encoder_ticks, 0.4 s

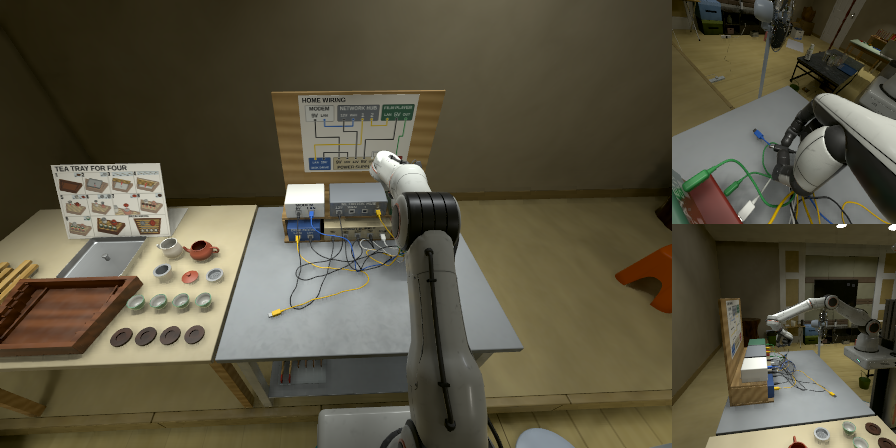R joints 2 53 59 -69 117 124, 686 -174 127, 14 -27 -95, -90 -43 -1, 0, tips 24 52 154, 26 80 157, 9 64 89, -15 61 79, -31 59 72. Torso joints 520. Base. Head -2 42. Camera 26 153 794, 74 -3 -67, -3 -100 0
2075,2653,2722,1264,3377,3455,0,24,52,154,26,80,157,9,64,89,-15,61,79,-31,59,72,520,0,0,2048,2026,2525

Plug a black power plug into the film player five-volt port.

2060,2588,2831,1283,3190,3438,0,25,60,151,27,73,154,9,64,89,-15,62,79,-30,59,72,520,0,0,2048,2025,2525
